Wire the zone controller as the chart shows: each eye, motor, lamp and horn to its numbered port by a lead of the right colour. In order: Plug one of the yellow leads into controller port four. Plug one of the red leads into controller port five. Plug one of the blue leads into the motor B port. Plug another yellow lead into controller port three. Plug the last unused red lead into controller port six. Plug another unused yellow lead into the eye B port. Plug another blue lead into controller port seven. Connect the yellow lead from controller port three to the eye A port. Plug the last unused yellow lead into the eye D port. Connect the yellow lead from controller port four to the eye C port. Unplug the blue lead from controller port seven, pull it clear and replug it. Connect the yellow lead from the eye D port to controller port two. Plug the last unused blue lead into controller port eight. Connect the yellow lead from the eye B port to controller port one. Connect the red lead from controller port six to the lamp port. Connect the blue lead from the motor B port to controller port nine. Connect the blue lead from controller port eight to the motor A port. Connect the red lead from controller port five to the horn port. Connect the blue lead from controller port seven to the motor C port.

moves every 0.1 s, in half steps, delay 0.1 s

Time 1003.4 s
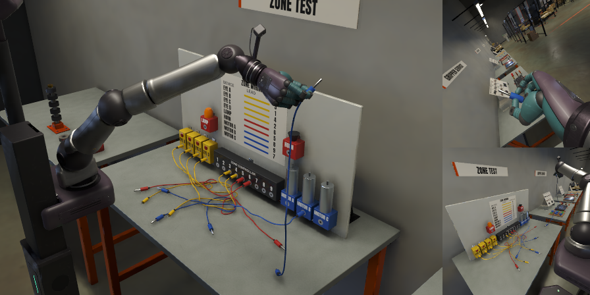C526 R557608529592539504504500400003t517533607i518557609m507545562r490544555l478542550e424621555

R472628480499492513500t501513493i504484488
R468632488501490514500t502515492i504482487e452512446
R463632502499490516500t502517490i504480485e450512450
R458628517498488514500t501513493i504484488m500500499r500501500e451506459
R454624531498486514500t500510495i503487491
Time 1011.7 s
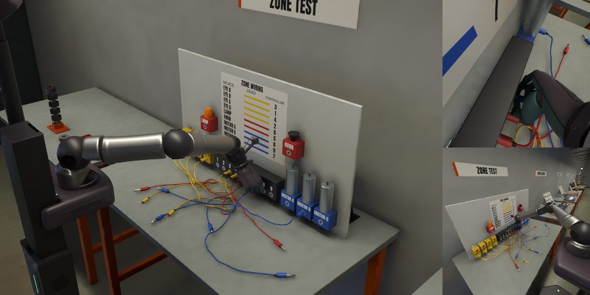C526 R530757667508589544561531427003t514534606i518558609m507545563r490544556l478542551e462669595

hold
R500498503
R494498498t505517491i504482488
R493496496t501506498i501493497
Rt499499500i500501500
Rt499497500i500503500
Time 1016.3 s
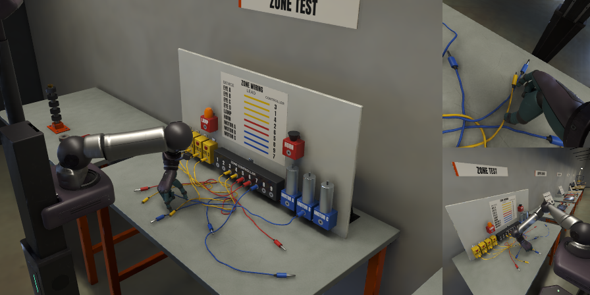C526 R453763652539592493438521425049t515503624i515591626m507544574r490540566l479539560e462666604

R538496472i500499500e500494470
R526474480e498488472
R513454488500502500500t500501499i500497497
R503452497497514500500t501508493i500489484
R500464500494528500500t501512484i501489483
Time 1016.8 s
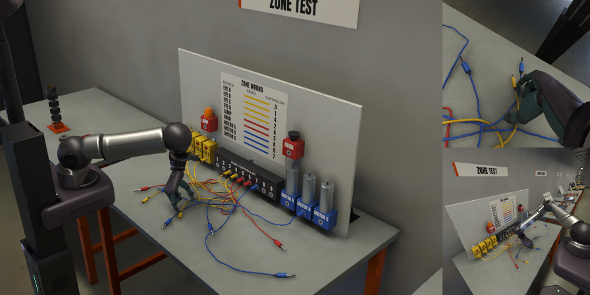C526 R460758647539592493436521426042t515507622i515584620m507544574r490540566l479539560e462663598

R498480506490538502500t500509484i501491487
R496488507489542503500t501508490i502491496
R495494509489544503500t501510496i501490499
R493498507490544505500t501512499i500495500
R492500509490544505500i501495500
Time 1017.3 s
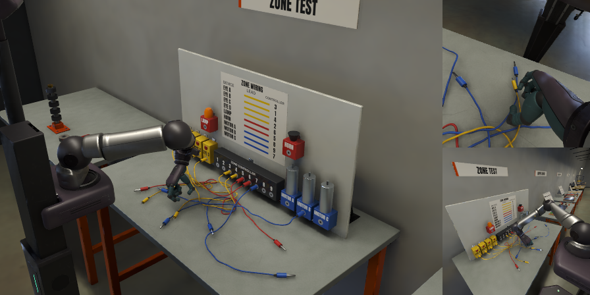C526 R459755648533592477419515444019t517522607i517569608m507544574r490540566l479539560e462664601

R495502509490544505500t500500499i501495498m500500499r500500499l500500499
R495504509490544505500t500496500i500498500m500499500r500499500l501500500
R496506507492544506500t500499500r500500501e503528503
R496506507492542506500t501502500i500500501r500500501e503530497
R496506507493542507500t501508497i502492497m500500499r500501498l500500498
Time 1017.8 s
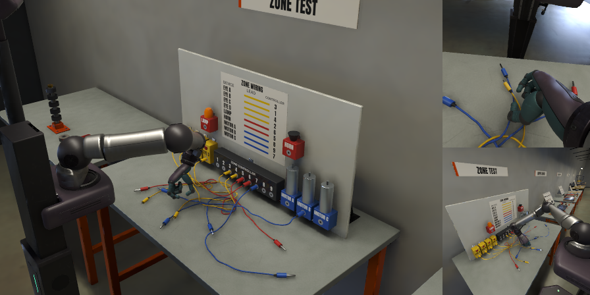C526 R457756650520591462405509471014t517526607i517566608m507543574r490540566l479539560e462669603

R496508507493542507500t500502500i500501500m500501500r500500499l499500500
R496508507493544507500i499502501r500500501
R496508507495544509500r500500501l500500501
R495508506495540509500
R497506503496528507500
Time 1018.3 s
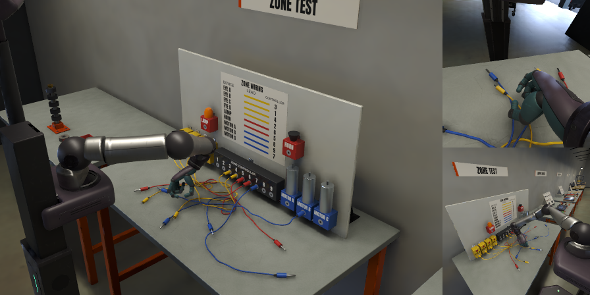C526 R456758651501589455400503502011t517528606i517565608m507544574r490540566l478539560e463674601

hold
hold
hold
R484504473510510498500t500498500i500502500
R467508447518520498500
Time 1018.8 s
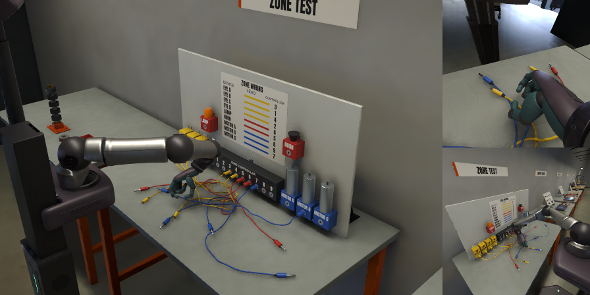C526 R456758652495588454401500511011t517528606i517565608m507544574r490540566l479539560e463675599

R457510425525528496500i500502500
R453510421529532494500e471492346
R453512421529534491500e457494338
R453514423529534491500e446500344
R455524428526532491500e439508360
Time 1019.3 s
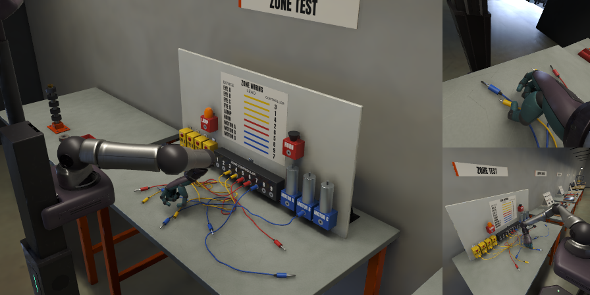C526 R447761637491596472405501531014t517527606i517567608m507544574r490540566l479539560e457673568

R460534437521526492500
R472542456514516494500
R482542478508510497500
R482530502503512500500
R476516518500516500500
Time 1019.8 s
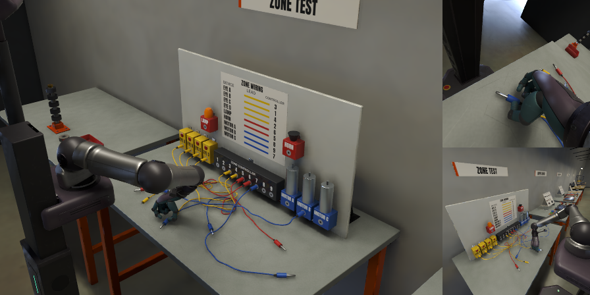C526 R441769628492599485411500545014t517526606i517567608m507544574r490540566l479539560e449676553

R468504530500524500500
R464500535500528500500
R462498536500534500500
R463498539500534500500
R464498540501536501500
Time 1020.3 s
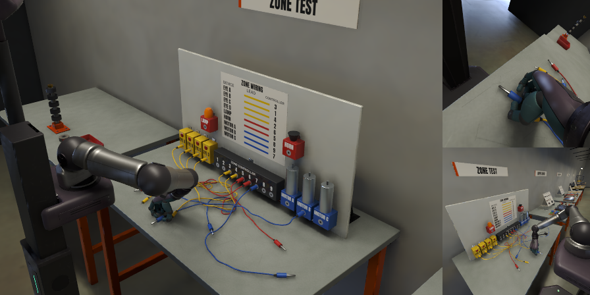C526 R435770634490598486421500561014t517526606i517567608m507544574r490540566l479539560e449676552

R466498542503534500500e497504495
R468498539503530500500
R471496536500524500500t500501500i500499500
R482480527t500504499i500496499r500500499l500500499
R495462517499502501500t500501500i500499500r499500500l501500500
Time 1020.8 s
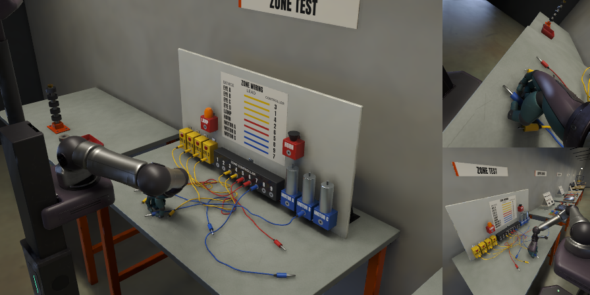C526 R428770642487598489435500576014t517527606i517567608m507544574r490540566l479539560e449676553

R516452512496488504500t501504499i501496499m500500499r500500499l500500499
R535454512492474509500t500499500i500501500m499500500r500500501l500500501
R546468517487466512500t500499500i500501500
R552478520485462514500
R554486521485462514500
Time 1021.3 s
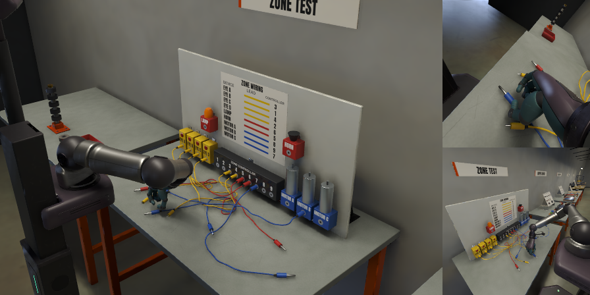C526 R433762645484597482426500567011t517528606i518566608m506544574r490540566l478539560e454674562

R554490521485462511500
R552492520484462509500
R552492520484462509500
R555492519482462508500e524514599
R555492519483464507500
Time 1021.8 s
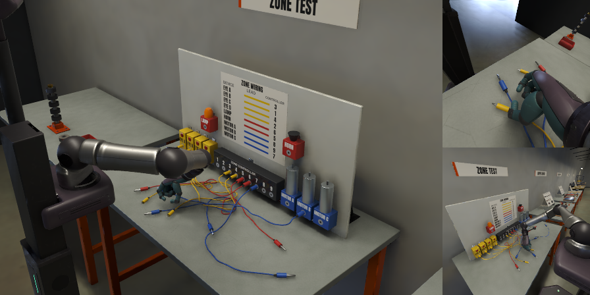C526 R445760649483593467411500545012t517528606i518566608m506544574r490540566l478539560e461676582

R549492520485468505500
R542492516487474502500
R526494510492484500500
R513496503
hold
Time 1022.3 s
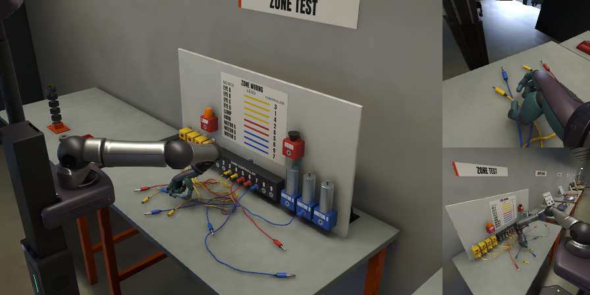C526 R454758652488589456404500527012t517528606i518566608m506544574r490540566l478539560e463677595

R500500500500498500500
hold
hold
hold
R486506482500510500500
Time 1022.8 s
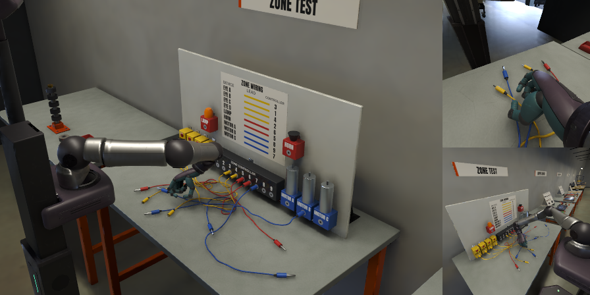C526 R455758652488589455403500526012t517528606i518566608m506544574r490540566l478539560e463677596

R471514466500522500500
R462522453500530500500
R460526451500534500500
R466532459500530500500
R473538468499524501500
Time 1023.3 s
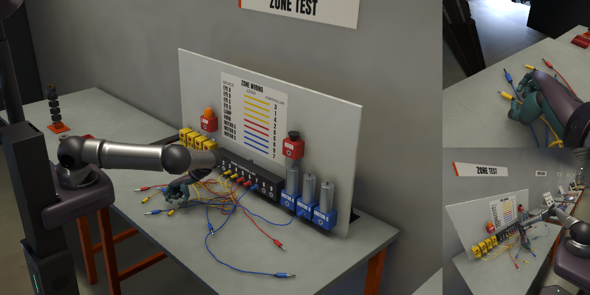C526 R448763644480588458410500543012t517528606i518566608m506544574r490540566l478539560e461678583

R483536480
R489532488
R500522492500498500500
R507512493501492499500
R515504492501486499500
